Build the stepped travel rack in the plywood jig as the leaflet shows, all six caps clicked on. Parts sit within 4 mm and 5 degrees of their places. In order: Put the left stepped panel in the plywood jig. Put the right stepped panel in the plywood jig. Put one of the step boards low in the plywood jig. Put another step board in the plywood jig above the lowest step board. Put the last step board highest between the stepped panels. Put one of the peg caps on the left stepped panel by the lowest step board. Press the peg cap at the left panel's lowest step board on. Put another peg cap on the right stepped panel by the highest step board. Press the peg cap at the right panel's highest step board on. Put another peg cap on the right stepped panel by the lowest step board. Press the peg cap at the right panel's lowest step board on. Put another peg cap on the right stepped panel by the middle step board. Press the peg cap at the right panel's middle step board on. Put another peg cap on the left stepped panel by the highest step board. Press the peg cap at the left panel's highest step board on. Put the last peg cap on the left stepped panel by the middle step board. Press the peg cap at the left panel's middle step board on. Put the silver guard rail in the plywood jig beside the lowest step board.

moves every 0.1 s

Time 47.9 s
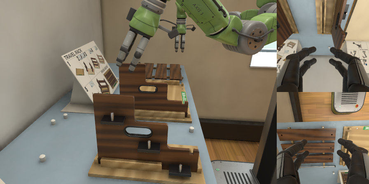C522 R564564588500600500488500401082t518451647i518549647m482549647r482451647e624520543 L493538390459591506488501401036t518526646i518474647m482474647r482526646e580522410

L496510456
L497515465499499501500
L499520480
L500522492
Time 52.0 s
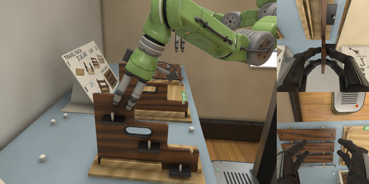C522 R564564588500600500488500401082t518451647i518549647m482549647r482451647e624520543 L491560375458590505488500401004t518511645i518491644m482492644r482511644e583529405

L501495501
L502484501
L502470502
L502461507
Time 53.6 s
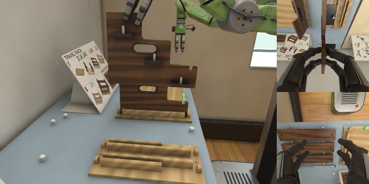C522 R564564588500600500488500401082t518451647i518549647m482549647r482451647e624520543 L496509420457590505488500401003t518511645i518491644m482492644r482511644e577507423

L507468545
L508473547
L508479549
L508485551
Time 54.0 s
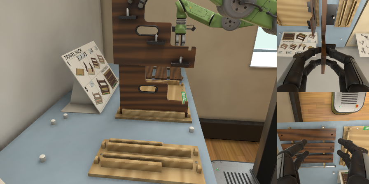C522 R564564588500600500488500401082t518451647i518549647m482549647r482451647e624520543 L499498440457590505488500401003t518511645i518491644m482492644r482511644e578498434

L508490553
L508495554
L508499553
L508504552
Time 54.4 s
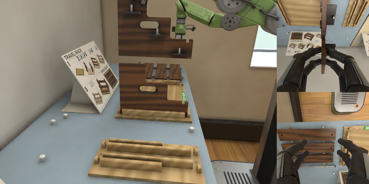C522 R564564588500600500488500401082t518451647i518549647m482549647r482451647e624520543 L501496463457590505488500401003t518511645i518491644m482492644r482511644e579495445

L508508551
L508514550
L508518549
L508523547500500499500
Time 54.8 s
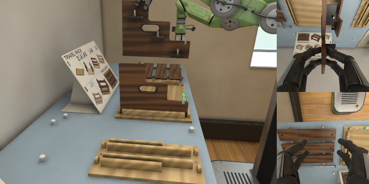C522 R564564588500600500488500401082t518451647i518549647m482549647r482451647e624520543 L503502484457590505488500401003t518511645i518491644m482492644r482511644e579500457

L507525546
L507527544
L507528544
L507528543
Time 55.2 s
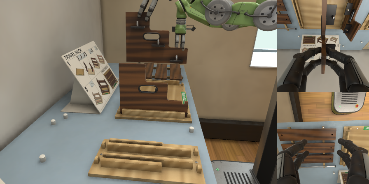C522 R564564588500600500488500401082t518451647i518549647m482549647r482451647e624520543 L506516507458591504488499401003t518511645i518491644m482492644r482511644e580509470

L507527543501501499500
L506527543
L506527544
L507528544
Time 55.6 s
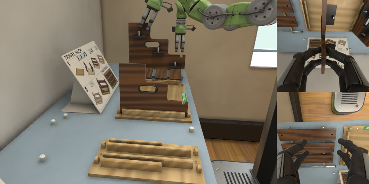C522 R564564588500600500488500401082t518451647i518549647m482549647r482451647e624520543 L507527523459591504488499401003t518511645i518491644m482492644r482511644e581511477

L507527543501500499500
L506527543
L506526543
L506524537
